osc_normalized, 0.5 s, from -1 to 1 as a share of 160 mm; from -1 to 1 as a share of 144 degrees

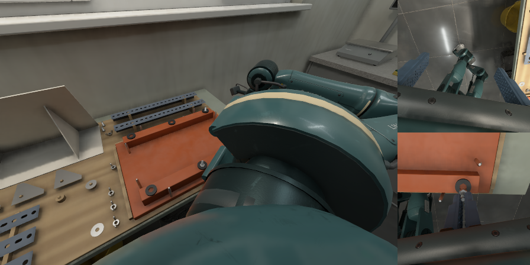R 119 -474 116, -1 0 -100, -26 -96 1, 6. L 278 366 289, 1 0 -100, 62 -78 1, 110. Base. Head -60 43. Camera 71 -72 481, 37 -63 -68, -87 -50 0

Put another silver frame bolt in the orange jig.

[-0.001, 0.002, -0.124, -0.003, -0.002, 0.004, 1.00, 0.000, 0.000, 0.000, 0.000, 0.000, 0.000, -1.00, 0.000, 0.000, 0.000, 0.000, 0.000]
